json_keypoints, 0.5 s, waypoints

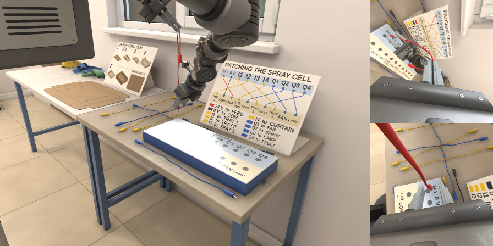R 591 82 870, 5 62 -78, 100 -1 6, 36. L 557 64 1158, 61 -37 -70, 50 -50 71, 2. Base. Camera -84 -599 1208, 66 64 -40, 70 -72 1
{"right": {"points": [585.4, 7.2, 964.0, 563.2, 81.9, 868.5, 619.5, 81.6, 871.8]}, "left": {"points": [484.0, 108.9, 1242.1, 563.0, 58.5, 1166.3, 551.9, 69.7, 1150.5]}, "base": [0.0, 0.0, 0.000]}

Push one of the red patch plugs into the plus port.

{"right": {"points": [584.7, 6.5, 963.7, 580.8, 81.4, 869.4, 601.1, 81.3, 870.7]}, "left": {"points": [484.0, 108.9, 1242.1, 562.5, 58.9, 1165.7, 552.3, 69.2, 1151.2]}}
